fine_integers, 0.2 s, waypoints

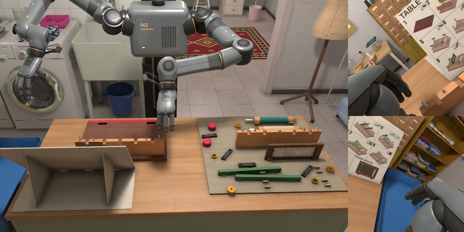R 424 -510 224, 0 0 -100, 91 -42 0, 96, tips 17 -13 122, 29 106 123, 6 107 125, -18 107 121. L 599 16 164, 2 2 -100, -100 4 -2, 32, tips 17 -22 124, 26 -71 125, 6 -71 124, -15 -71 121. Base. Camera 1449 18 839, -80 4 -60, 4 100 1
42438,-50972,22433,26479,16842,-5,9600,1686,-1270,12194,2906,10597,12349,560,10701,12461,-1797,10680,12108,59882,1627,16416,-21572,22466,-72,3192,1726,-2248,12354,2570,-7091,12491,560,-7091,12418,-1474,-7106,12067,0,0,0

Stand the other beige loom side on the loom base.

42449,-50964,22456,26468,16832,-14,9600,1682,-1267,12194,2905,10594,12350,560,10698,12462,-1797,10677,12109,59504,7623,16802,-21473,22510,-126,3181,1716,-2262,12354,2522,-7090,12491,560,-7098,12415,-1485,-7112,12063,28,0,-2
